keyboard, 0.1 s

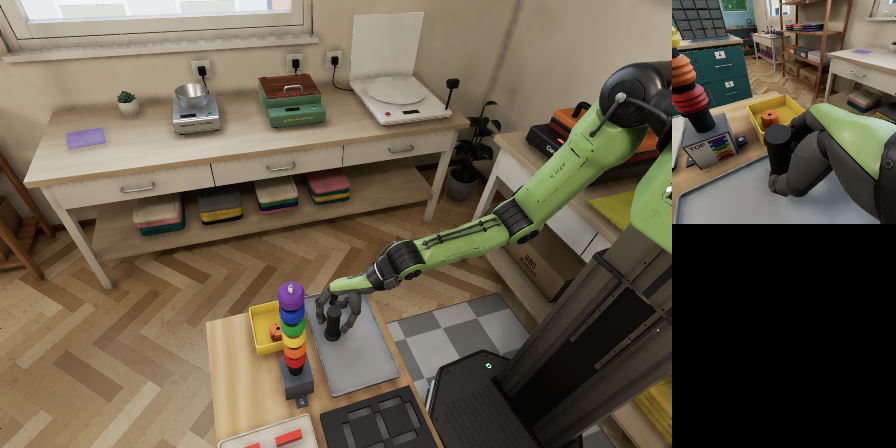R 31 766 464, -25 82 -52, -90 0 44, 40, tips 15 21 124, 23 75 125, 6 76 125, -10 40 65. Base. Camera 815, 3 69 72, 100 -5 0

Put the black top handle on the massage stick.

> x7 thumb 0 1 0 index 0 -1 0 middle 0 -2 0
